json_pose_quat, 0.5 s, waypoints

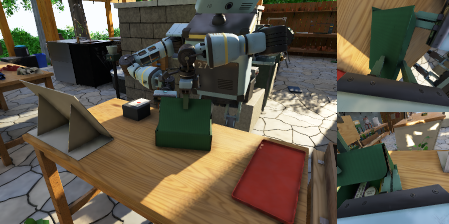R 510 -118 131, 89 31 -33, 33 -94 2, 2. L 497 -3 184, -12 -3 -99, -94 -31 12, 45. Base. Camera 1245 310 511, -80 -43 -42, -47 88 -1
{"right": {"position": [0.510, -0.118, 0.131], "rotation": [0.092, -0.803, -0.143, -0.572], "gripper": 0.002}, "left": {"position": [0.497, -0.003, 0.184], "rotation": [0.049, 0.808, -0.586, -0.038], "gripper": 0.045}, "base": [0.000, 0.000, 0.000]}

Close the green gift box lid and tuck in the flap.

{"right": {"position": [0.509, -0.117, 0.132], "rotation": [0.095, -0.800, -0.146, -0.575], "gripper": 0.014}, "left": {"position": [0.501, -0.002, 0.177], "rotation": [0.059, 0.808, -0.585, -0.047], "gripper": 0.044}}
